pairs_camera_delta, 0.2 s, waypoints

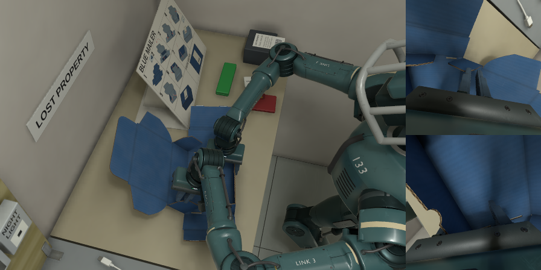R 67 107 1335, 0 60 80, -98 -17 12, 68. L -56 176 1173, -34 54 77, -94 -24 -25, 13. Base. Camera 1150, 0 -60 -80

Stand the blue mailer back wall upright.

R: position x=+3 y=+7 z=+14 rotation rx=-0.1 ry=+2.9 rz=-1.0 grip=-2 | L: position x=+17 y=+7 z=+9 rotation rx=-0.5 ry=+0.6 rz=-1.8 grip=+6 | base forward=+0 left=+0 turn_left=+0.0
